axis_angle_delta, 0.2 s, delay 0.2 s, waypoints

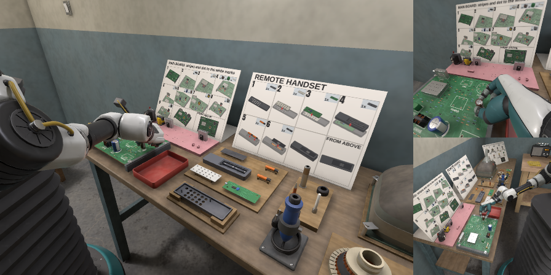R 341 -311 64, 26 59 -76, 91 -41 0, 5, tips 16 32 124, 16 60 125, 7 45 63, -10 42 56, -22 42 51. Base. Camera -293 -704 465, 85 21 -48, 24 -97 0

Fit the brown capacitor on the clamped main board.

position: 0.0 0.0 -0.6; rotation: -0.77 0.33 -0.55 0.9; gripper: 0.0; thumb: 0.0 1.3 -0.4; index: 0.2 -1.1 -0.4; middle: 0.0 0.0 0.0; ring: 0.0 0.0 0.1; little: 0.1 0.0 0.0
base: 0.0 0.0 0.0
